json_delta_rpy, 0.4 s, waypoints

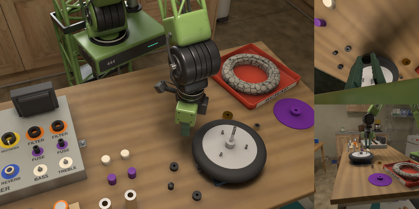R 711 -123 85, 0 0 -100, -64 77 0, 21. Base. Camera 1106 -507 769, -55 40 -73, 58 81 0

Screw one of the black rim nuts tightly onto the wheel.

{"arm": {"position": {"x": 26.6, "y": 44.4, "z": 21.8}, "rotation": {"roll": -0.1, "pitch": 0.1, "yaw": 37.8}, "grip": 0.00}, "base": {"forward": -0.2, "left": -0.2, "turn_left": 0.0}}
